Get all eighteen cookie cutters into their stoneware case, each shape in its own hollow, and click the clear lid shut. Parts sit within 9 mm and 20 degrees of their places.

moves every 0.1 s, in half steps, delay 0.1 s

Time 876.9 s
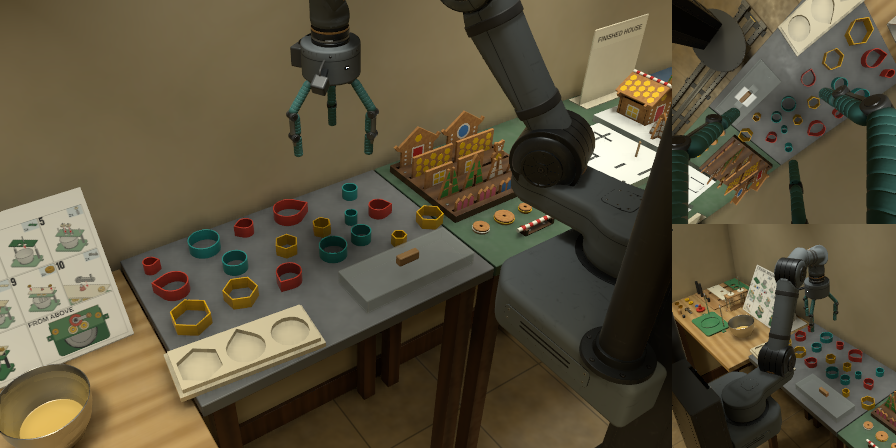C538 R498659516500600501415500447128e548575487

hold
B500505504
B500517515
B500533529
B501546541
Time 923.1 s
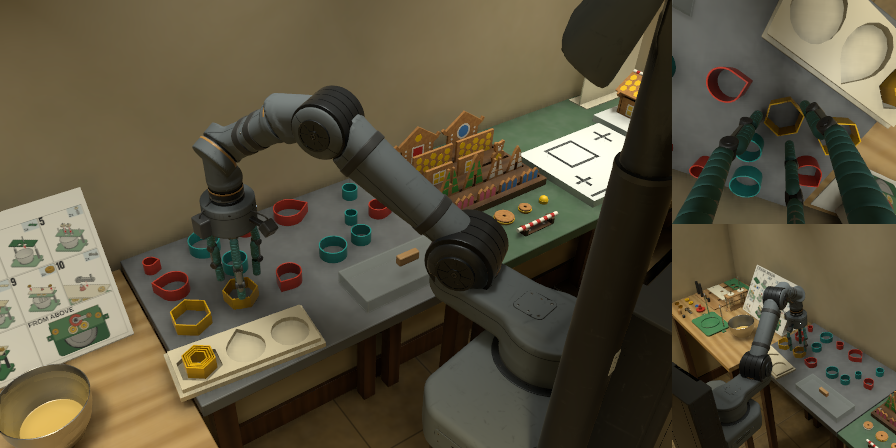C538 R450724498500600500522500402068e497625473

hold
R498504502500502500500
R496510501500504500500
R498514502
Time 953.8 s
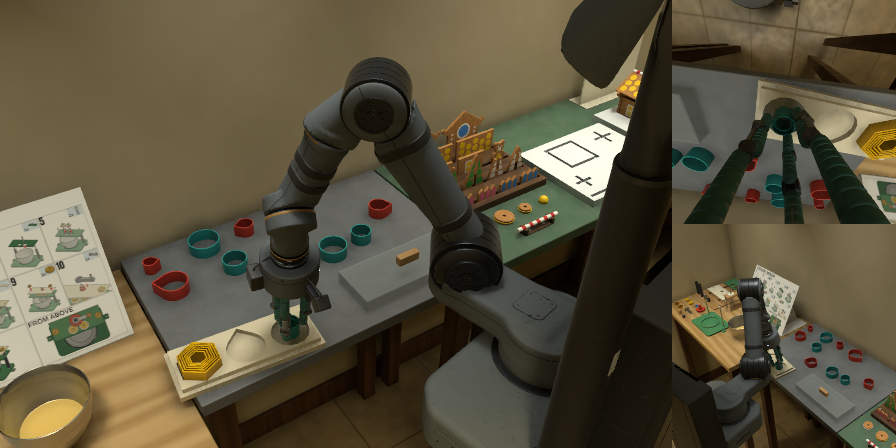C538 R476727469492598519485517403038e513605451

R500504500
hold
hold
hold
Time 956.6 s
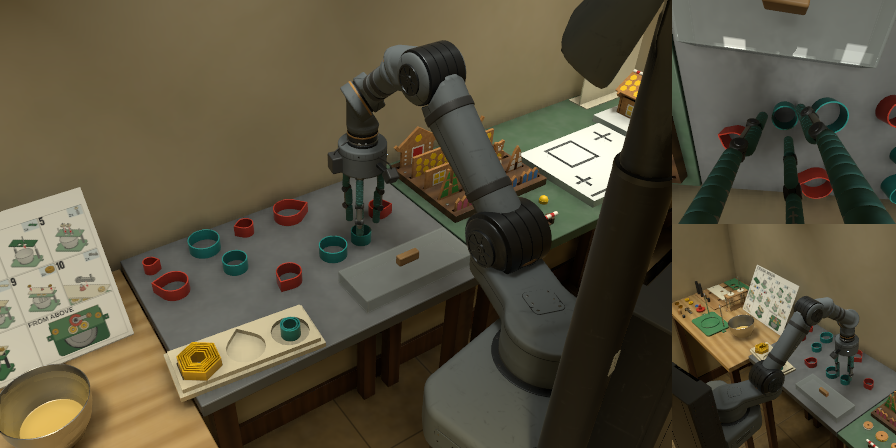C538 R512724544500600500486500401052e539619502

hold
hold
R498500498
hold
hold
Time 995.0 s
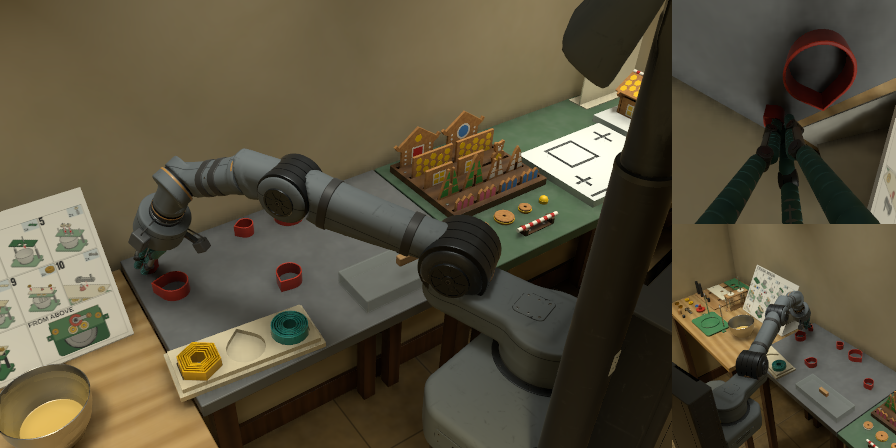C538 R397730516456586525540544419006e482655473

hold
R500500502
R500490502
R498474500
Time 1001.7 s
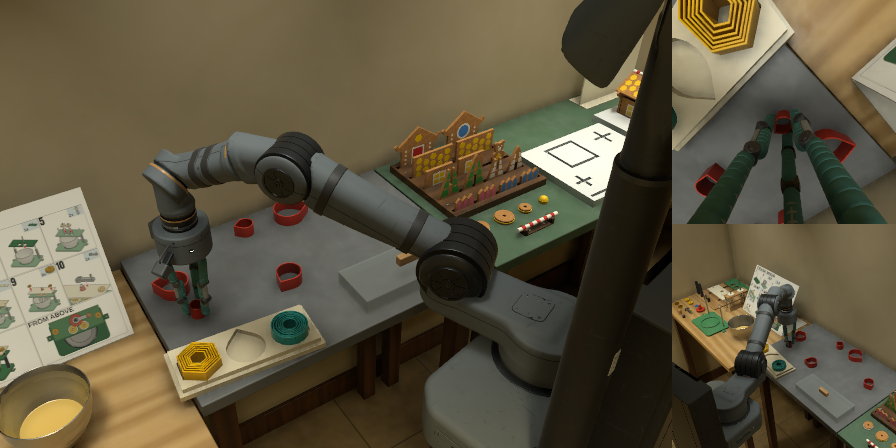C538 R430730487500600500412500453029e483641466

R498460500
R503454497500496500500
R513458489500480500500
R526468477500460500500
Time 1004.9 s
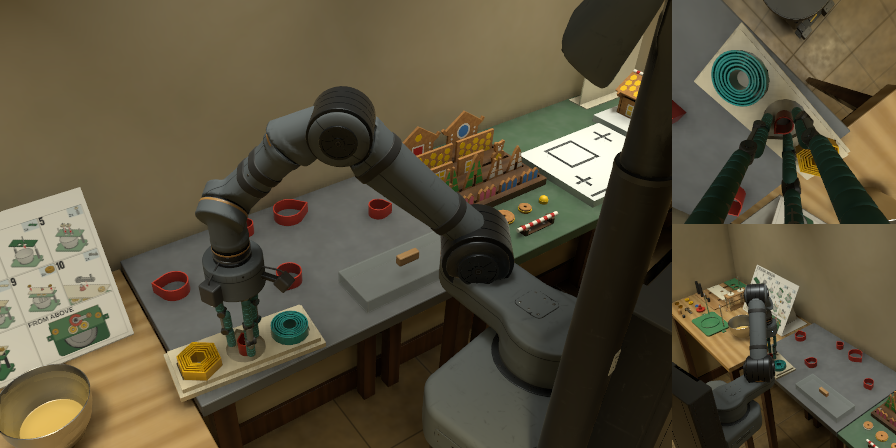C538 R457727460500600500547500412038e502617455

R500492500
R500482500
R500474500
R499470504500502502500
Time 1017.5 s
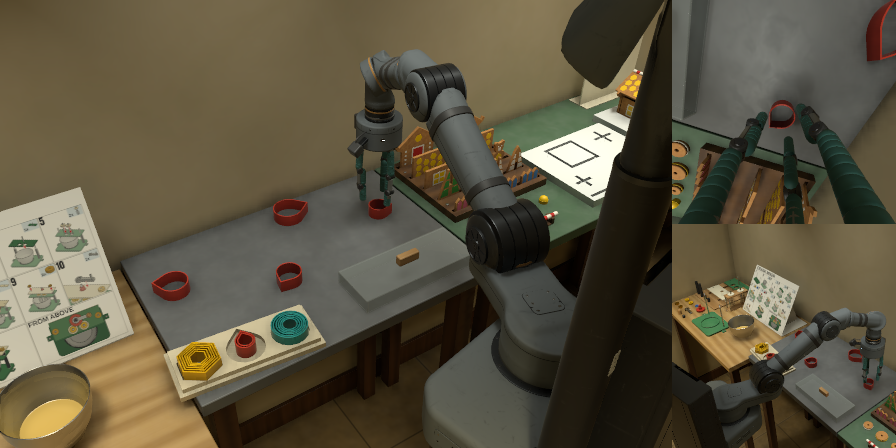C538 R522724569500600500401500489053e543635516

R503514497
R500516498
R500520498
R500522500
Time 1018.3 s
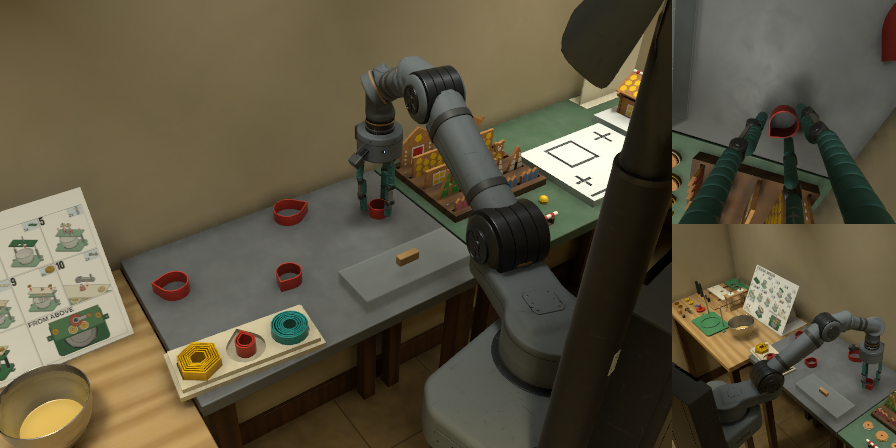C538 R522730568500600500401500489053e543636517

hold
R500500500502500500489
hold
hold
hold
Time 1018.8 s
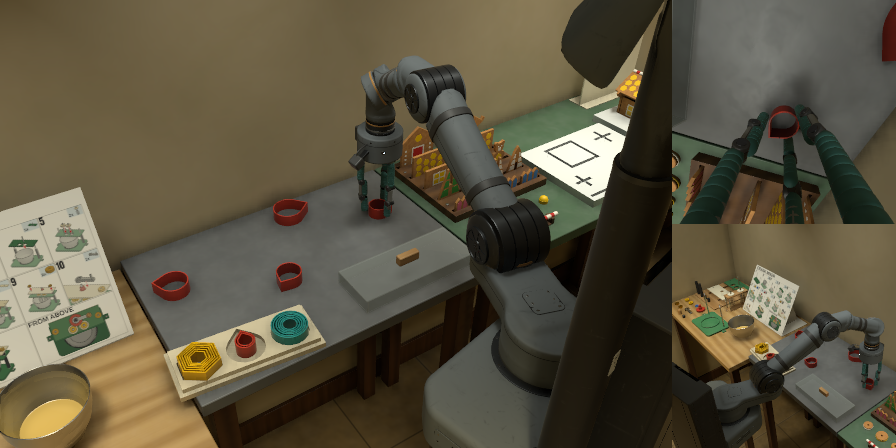C538 R522730568500600500401500489045e543636517

R500498502
R500488500
R500474500
R500460500
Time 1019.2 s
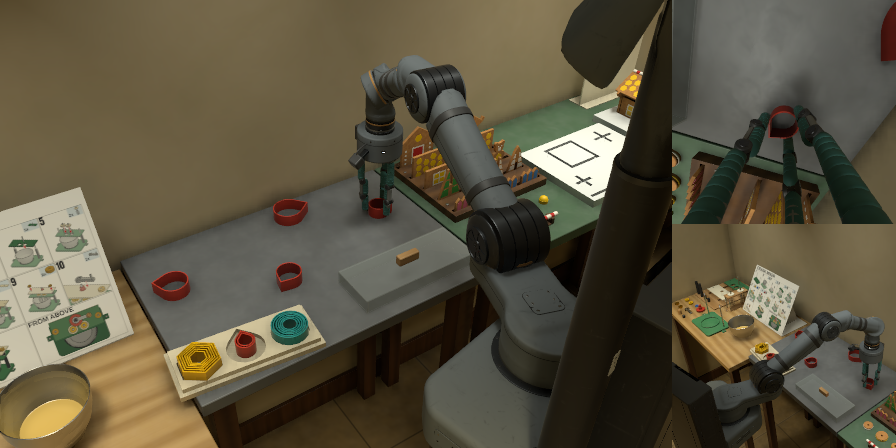C538 R522729568500600500401500489044e543634516

R498452498
R488462479498490500500
R475476457498478500500
R462486438500468500500
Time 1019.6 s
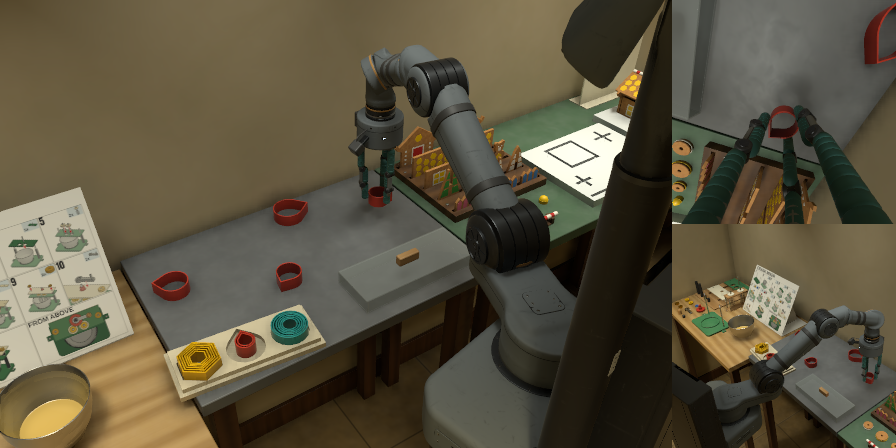C538 R522721567500600500401500487044e543631514

R458488429500464500500e489456457
R457490427500464500500
R460494430500464500500
R458496429498464500500
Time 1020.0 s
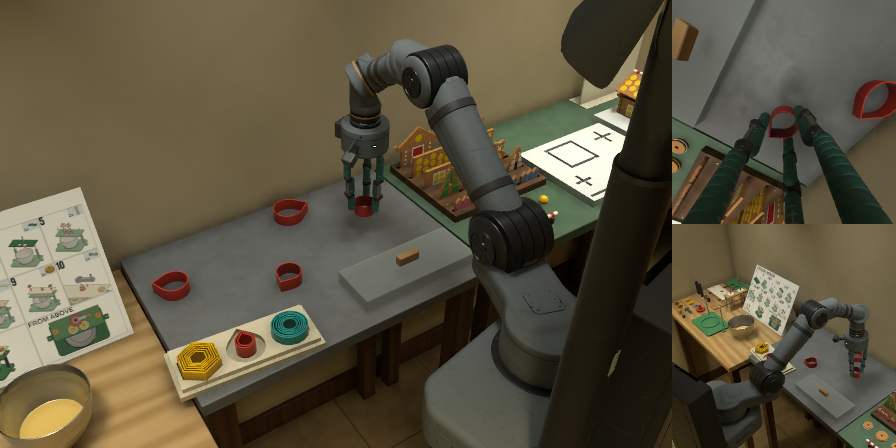C538 R513718552500600501407500462044e540621505

R455494426498464500500
R457494427498464500500
R458496429498464500500
R458498429498464500500
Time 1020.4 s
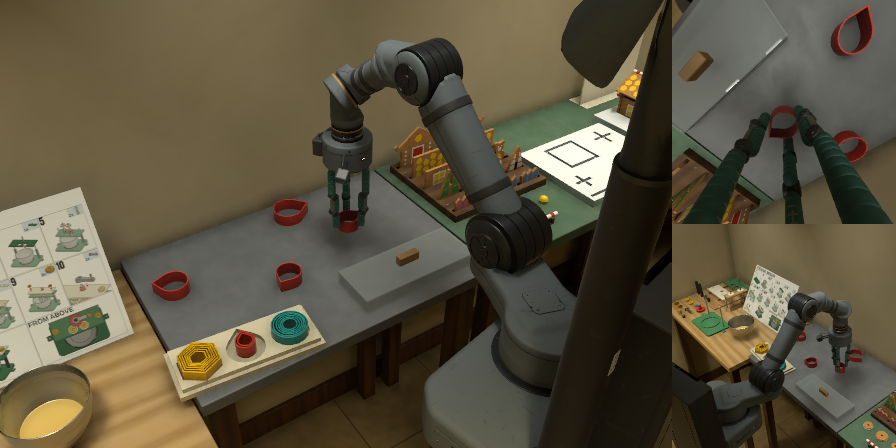C538 R502717535500600501423500436044e535614494

R456498429500464500500
R457496427500464500500
R457496427498462500500
R458498429498462500500
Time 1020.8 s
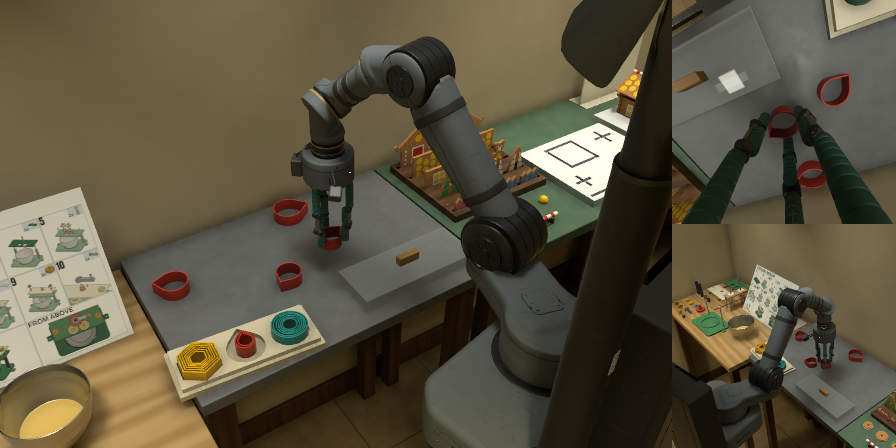C538 R494716521500600501441501419044e531612487

R458498431500464500500
R456498429500464500500
R457500427498464500500
R456500429498464500500
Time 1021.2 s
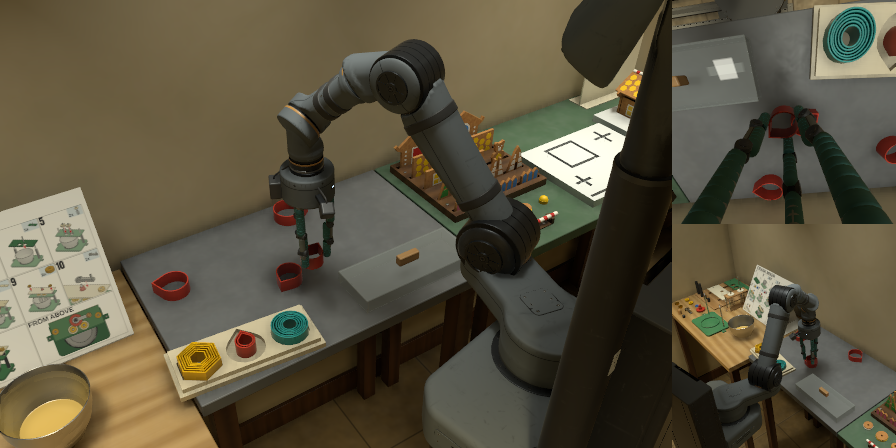C538 R485716506500600501465501406044e526610479

R458500429498464502500
R458500429500464502500
R458500429500464500500
R456502429498464500500
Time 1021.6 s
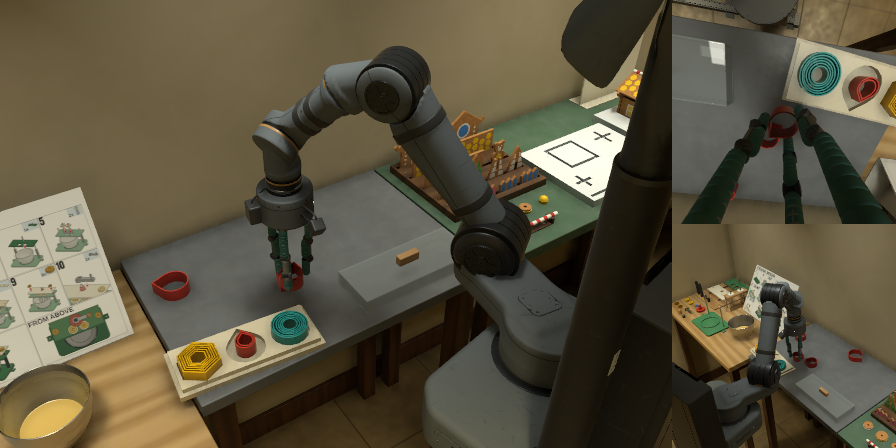C538 R475716491500600500492500400044e520609471

R456502429498464500500
R458502429500464500500
R456502429500464502500
R458506429500464502500
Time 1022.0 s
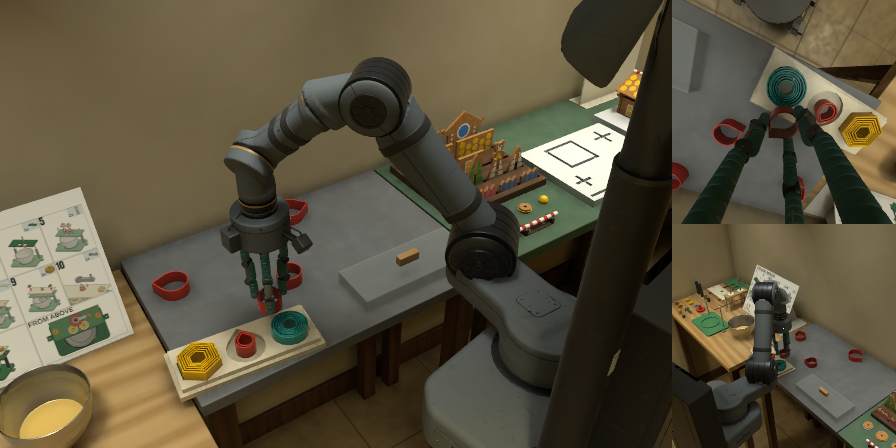C538 R466716475500600500520500402044e514610463

R463508436500466500500
R470510450500474500500
R479510467500484500500
R489506483500492502500
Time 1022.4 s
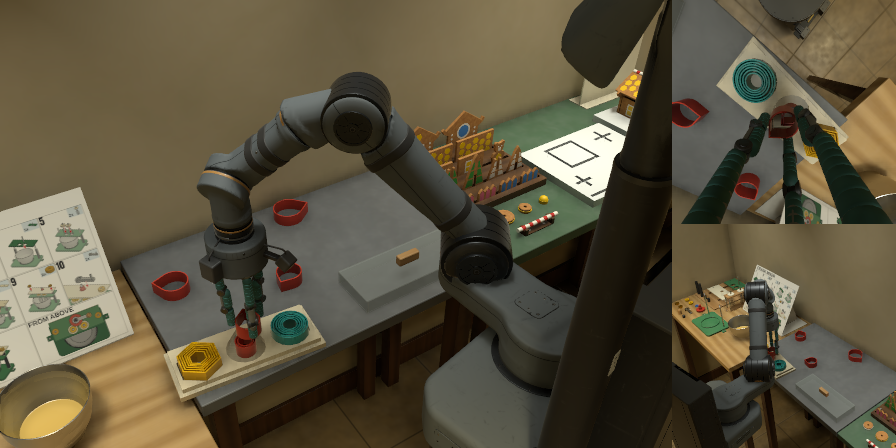C538 R457718461500600500544500410044e506613455

hold
hold
hold
R500506502
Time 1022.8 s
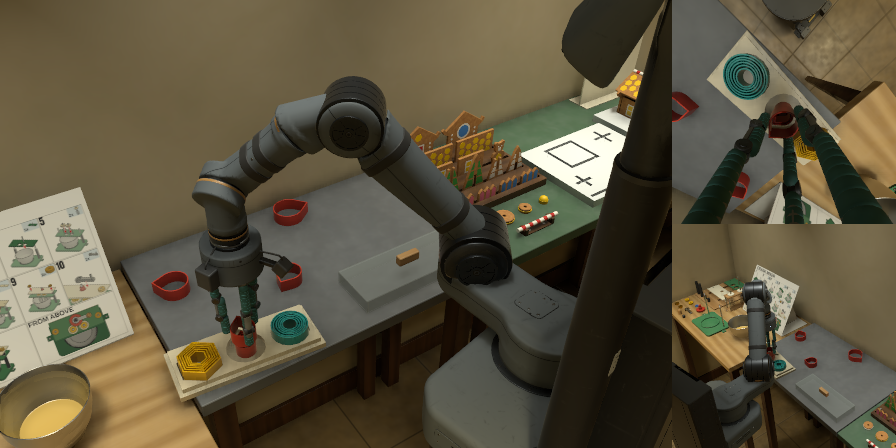C538 R456719459499600500546501411044e506613454

R501510504500502500500
R501514504
R500516502
R500522500
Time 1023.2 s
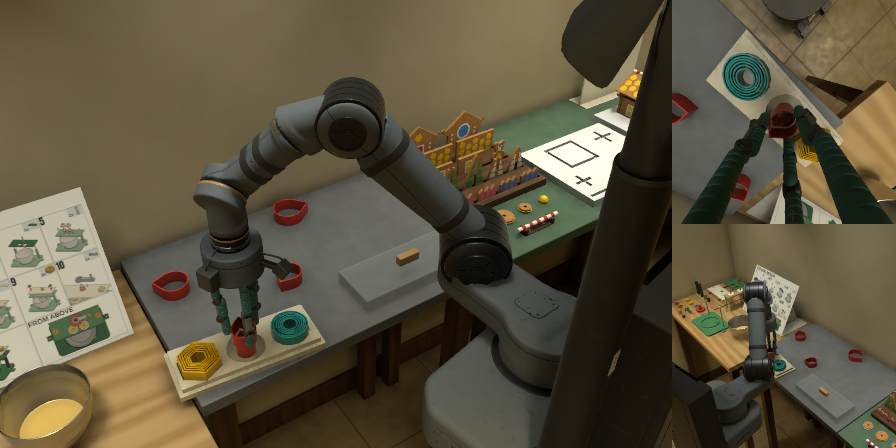C538 R456720460499600500545501411044e505613455

R500526498
R500524500
R502518500
R500512500
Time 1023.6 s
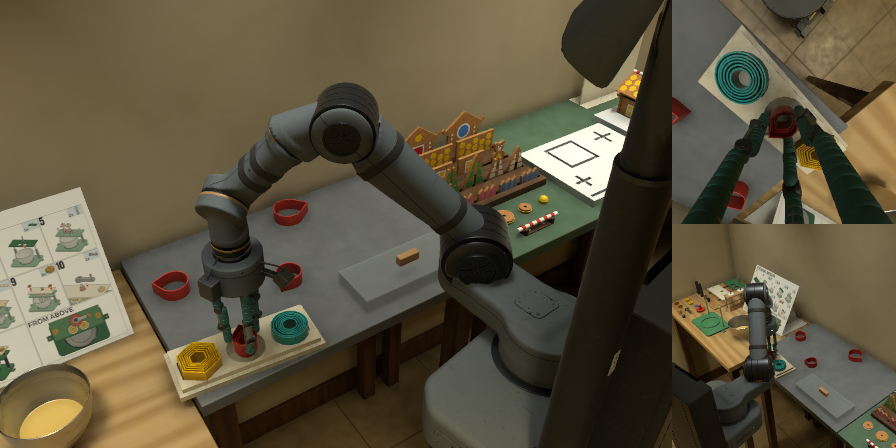C538 R456726460500600500545500411044e503616455

R500508500500500500509
hold
hold
hold
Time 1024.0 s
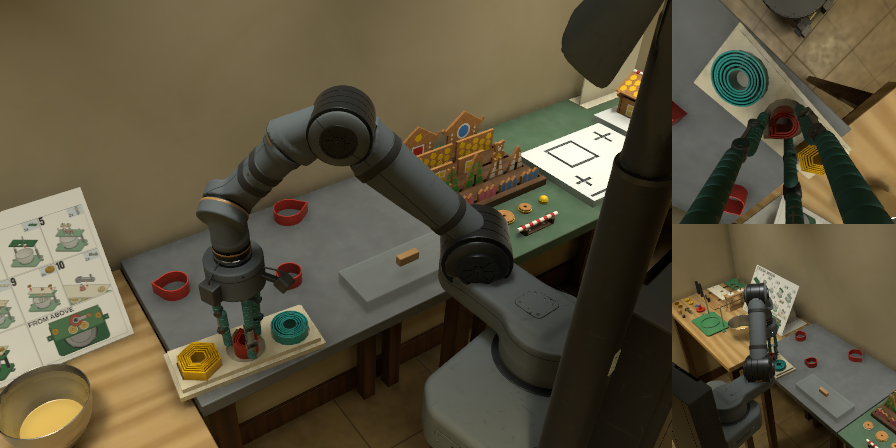C538 R456728460500600500545500411054e502617455

hold
R500492500
R500482500
R500474500
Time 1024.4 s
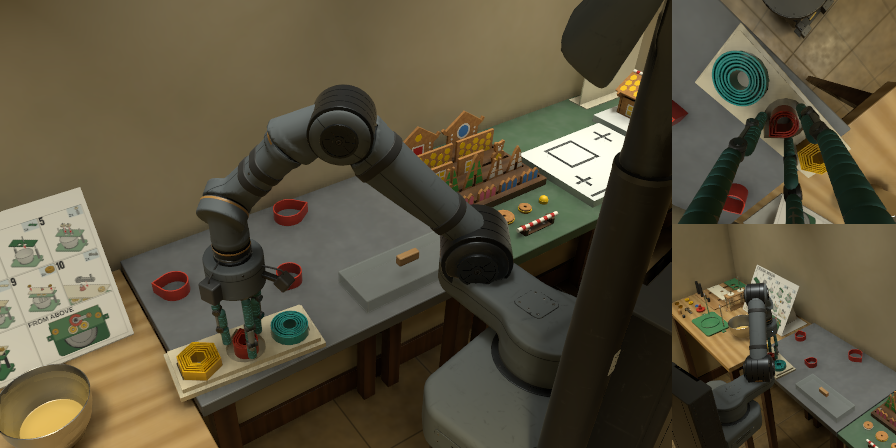C538 R456726460499600500545501411054e503616455

R502470502
R506472520500498500500
R513478544500496500503
R523486571500494500500
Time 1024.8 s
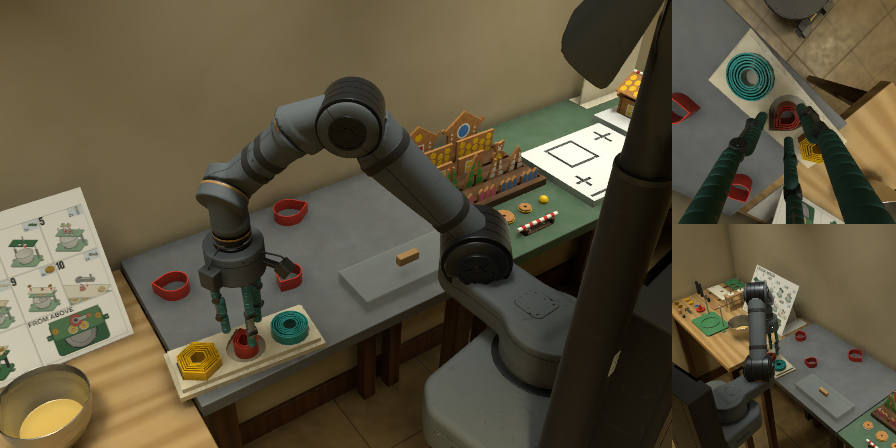C538 R457720463499600501546501411053e506613456

R529490590500490500505
R533496600500490500500
R533500602500490500500
R533506602500490498500
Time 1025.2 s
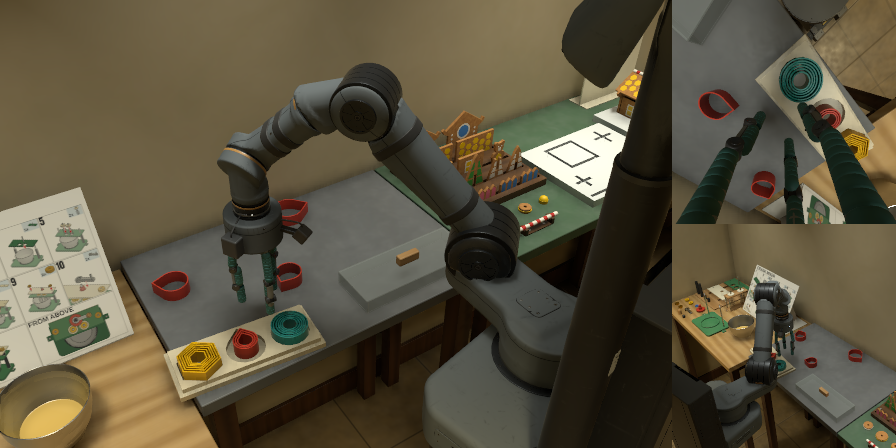C538 R465719485499600500553501415058e512613469

R533508602500490498503
R532512595500490500500
R528514586500490500500
R521518564502494500500
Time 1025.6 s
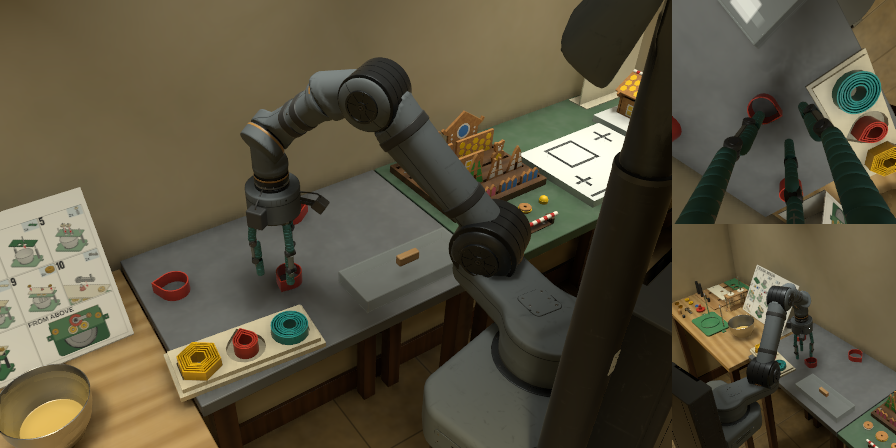C538 R471721503500600499558500419062e515616478

R512520539502496500500
R504512517
hold
hold
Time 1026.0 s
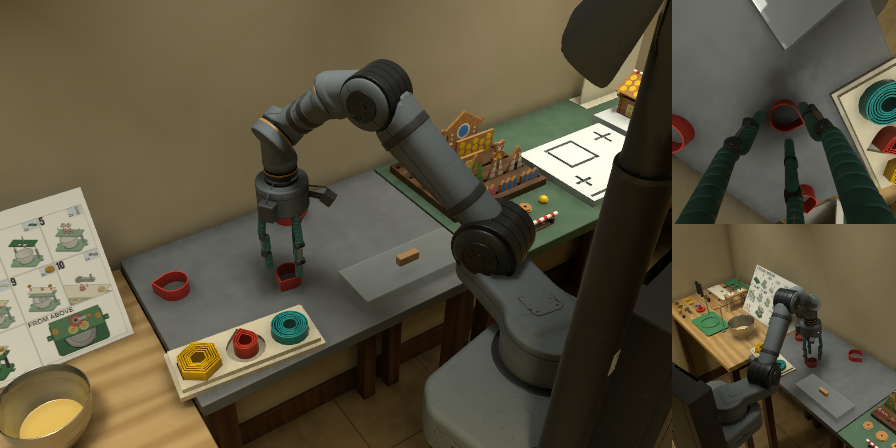C538 R473724511500600500561500420062e516619484

hold
R500500500
hold
R500504500
R498512500500498500500
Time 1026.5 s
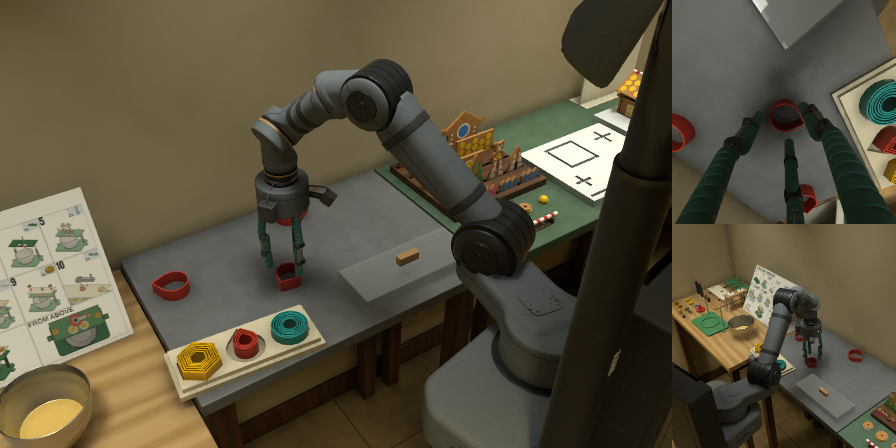C538 R473724511500600500561500420061e516619484

R498520500
R498526500500498500500
R500526500
R500520500
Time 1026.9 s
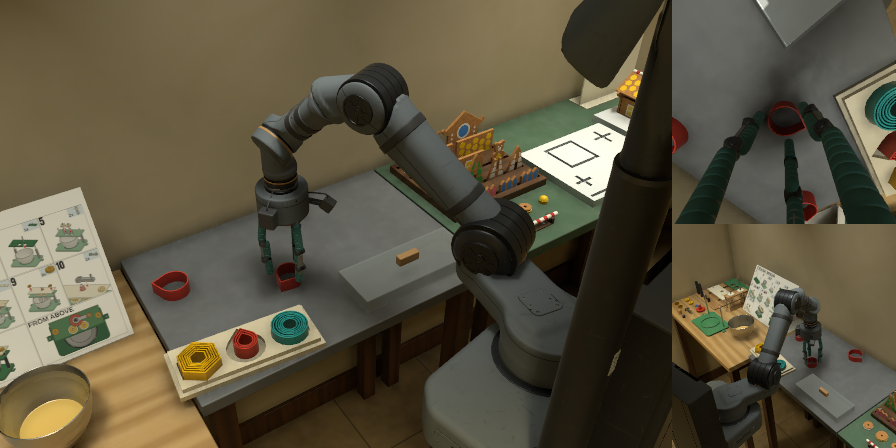C538 R473728511500600500562500421061e514621484

R502512500500500500488
hold
R500500500
hold
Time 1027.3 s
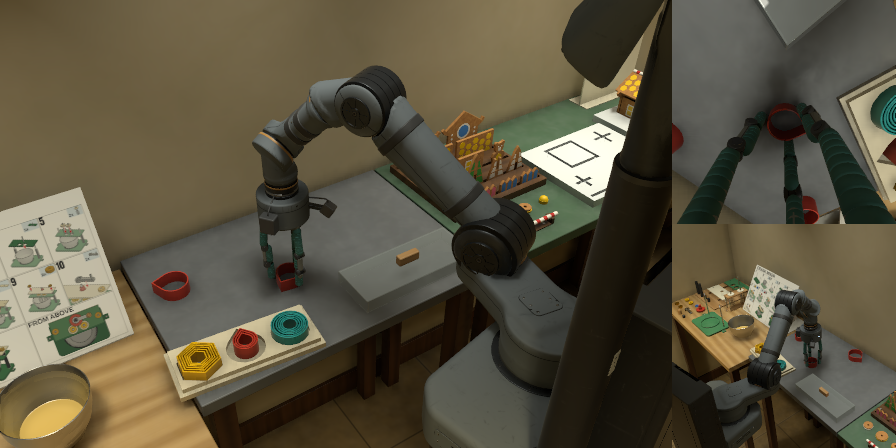C538 R473731511500600500562500421053e514622485

hold
hold
R500492500
R500480500
R500468500
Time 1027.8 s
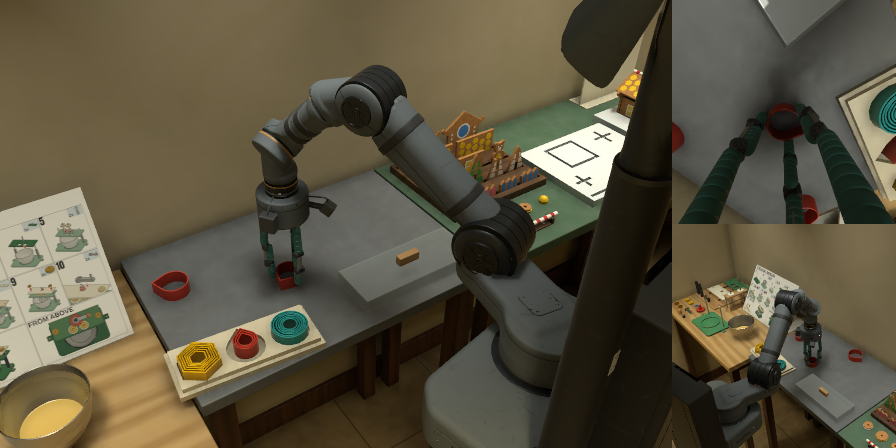C538 R473729511500600500562500421052e514622485

R500456500
R496454491500512500500
R492464474500534500500
R485478456500554500500e502486474
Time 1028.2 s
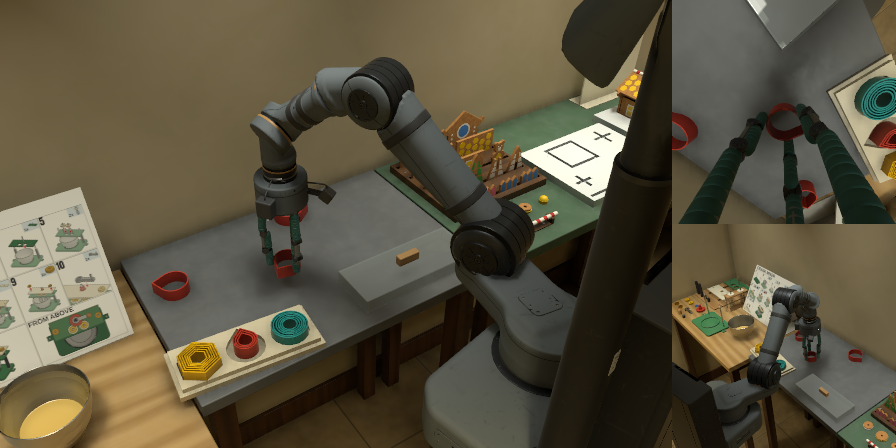C538 R472720508500600500552500415052e516617481

R481486447500568498500
R482488443500574498500
R480490440500574500500
R480494440498576500500
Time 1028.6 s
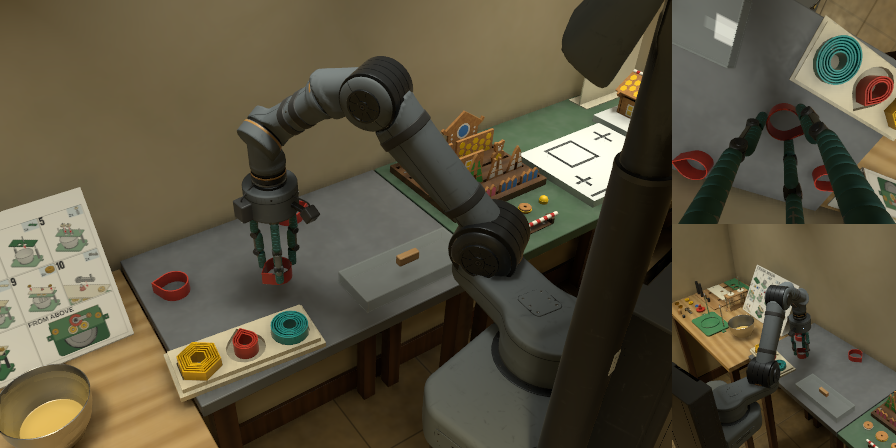C538 R468717496500600501502501400052e515614474

R482496441498576500500
R482496443498576500500
R480496442500576500500
R480498440500576500500
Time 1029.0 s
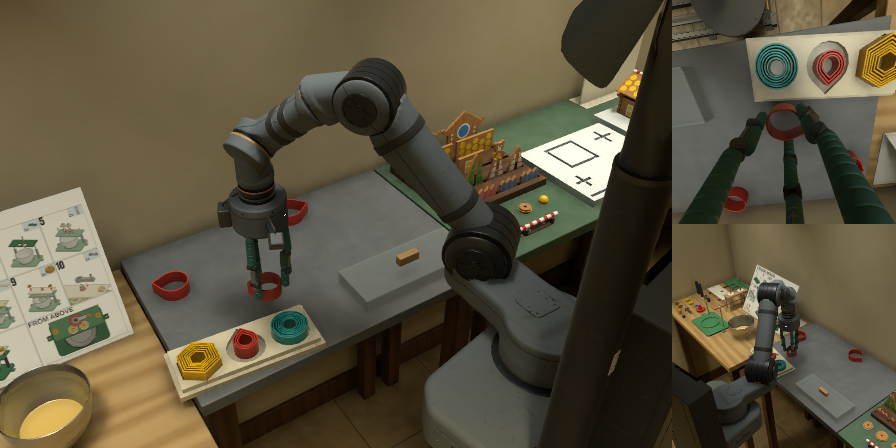C538 R464716484500600500448500415052e512612467

R480498440500576500500
R480500442500576500500
R482502443498576498500
R482504443498574498500
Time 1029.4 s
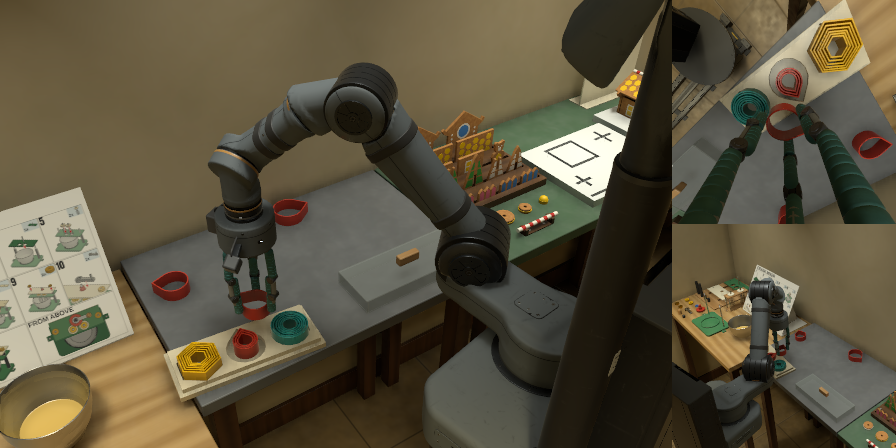C538 R460716471500600500410500456052e508611459

R482506445500572500500
R484510453500562500500
R489512467500544500500
R494512480500526500500
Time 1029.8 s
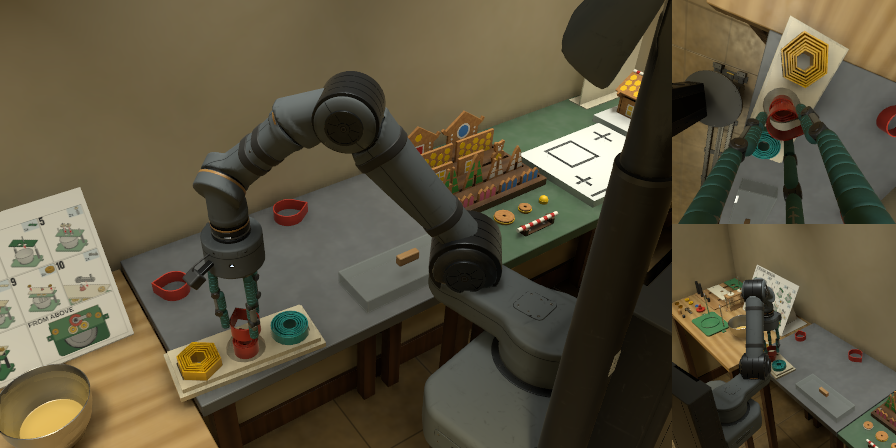C538 R457718462500600500400500496052e505611454

R498506491500512500500
hold
hold
hold
R502502502500504500500
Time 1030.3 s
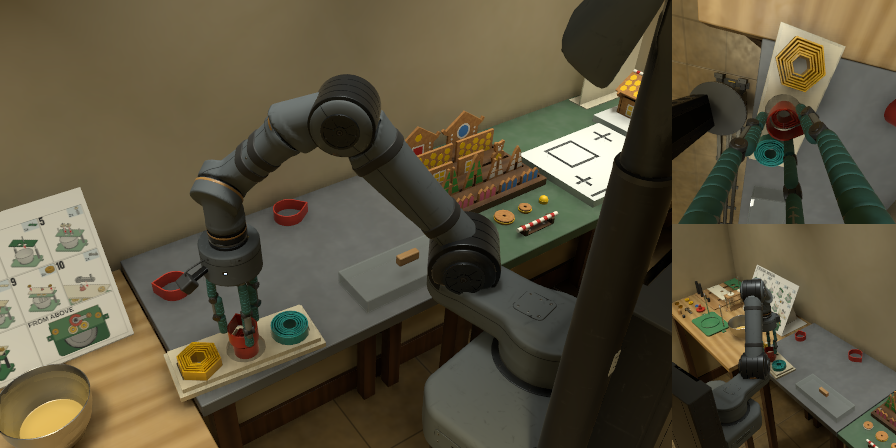C538 R456719460500600500400500504052e504611453

R501502504500506500500
R501504504500506500500
R500506502
R500512500
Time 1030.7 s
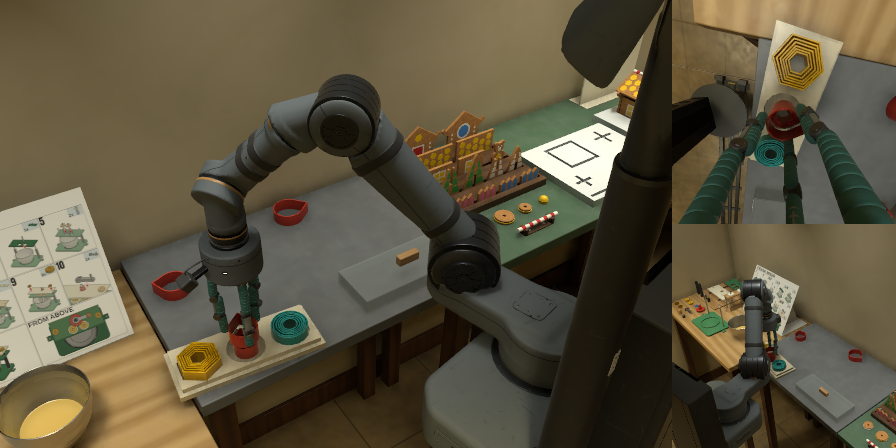C538 R456720461500600500400500508052e503612453

R500516498
R500522500
R502526500
R502524500
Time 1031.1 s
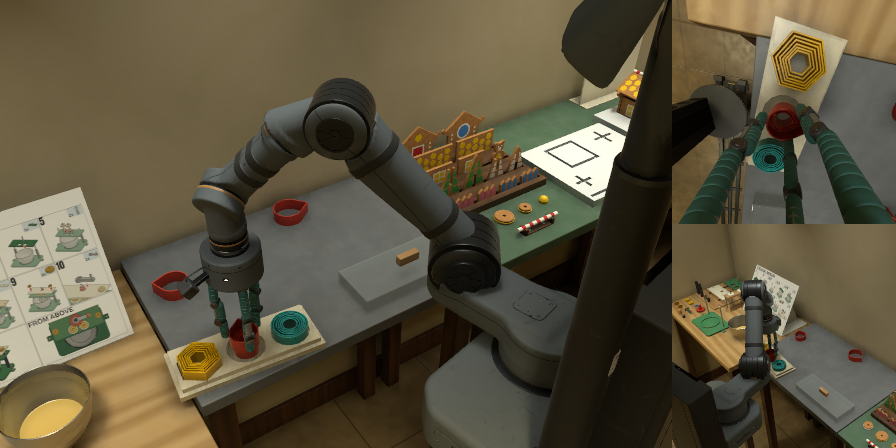C538 R456724460500600500400500508052e502613453

R500518500
R498512500
R500508500500500500509
R500504500
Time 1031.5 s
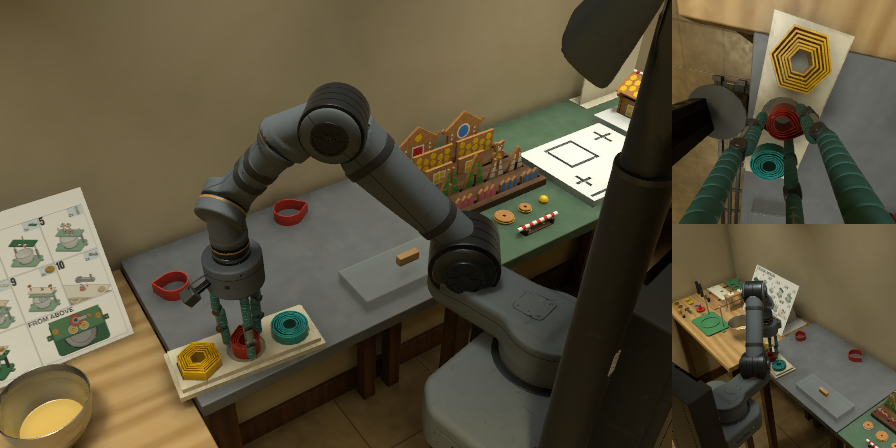C538 R456727460500600500400500508052e500615454

hold
hold
R500498500
R500490500
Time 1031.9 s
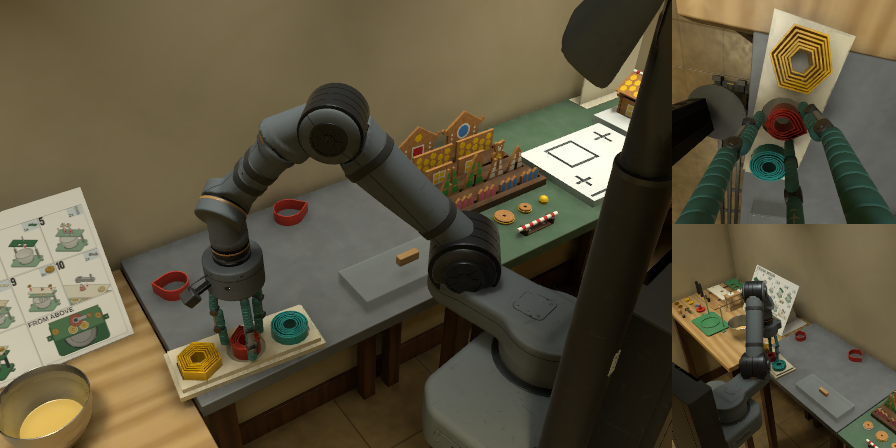C538 R456727460500600500400500508061e500615454

R500482500
R498474500
R498472502500500500496
R488474516502508502500
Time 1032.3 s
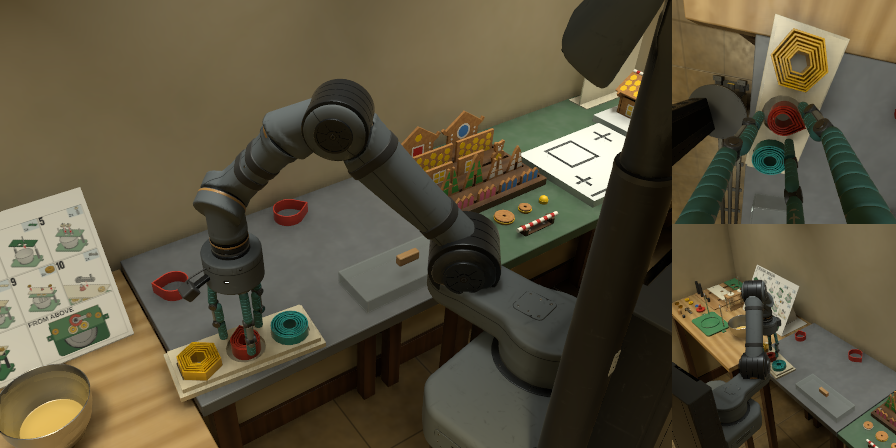C538 R456723460500600500400500508061e501613453

R476478534502518502489
R462486551503526505500
R453492563503532507488
R450496567502536509500
